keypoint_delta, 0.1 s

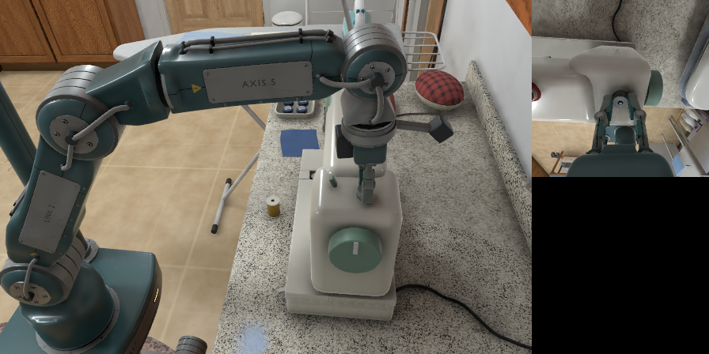R 110 449 473, 4 100 0, -3 0 -100, 20. Camera 736, -5 66 75, 100 8 0

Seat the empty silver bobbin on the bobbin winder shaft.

R500502500499499481500499520
